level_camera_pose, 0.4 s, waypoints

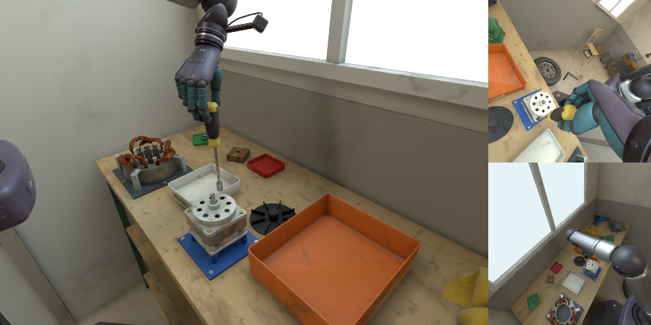R -89 212 559, -3 100 6, -39 4 -92, 25, tips 17 17 126, 22 59 123, 5 56 125, -10 40 66, -21 39 60. Base. Camera 1360, -3 51 86, 100 5 0
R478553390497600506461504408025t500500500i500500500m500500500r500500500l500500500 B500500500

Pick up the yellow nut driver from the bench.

R478554390497600506461504408011t500514498i500495498m500491495l500500498 B500499500
